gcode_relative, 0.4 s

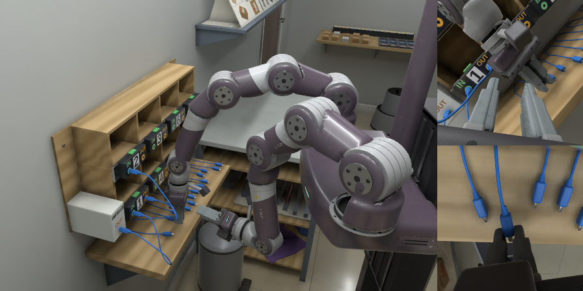R 500 -187 49, 1 0 -100, -3 -100 0, 12. L 410 -105 145, 84 -54 -8, -37 -45 -81, 30. Base. Camera 325 837 902, 4 -87 -48, -100 -7 3

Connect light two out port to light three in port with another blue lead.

T1 G91 G1 X-9.3 Y-6.8 Z27.0 A-8.8 B-10.1 C38.9 S0.0
